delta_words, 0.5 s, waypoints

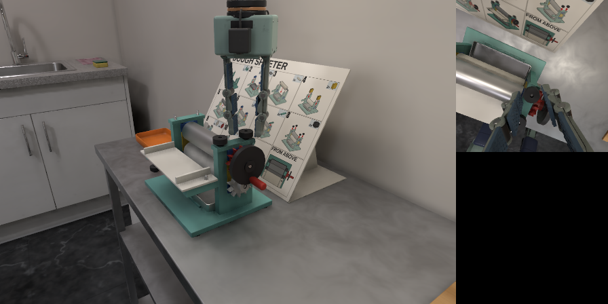R 30 184 555, 0 100 -1, 95 0 -30, 36. Base. Camera 1171, -1 40 92, 100 2 0

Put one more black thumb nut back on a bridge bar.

R left 11 up 25 away 57 ccw 24 B500500500
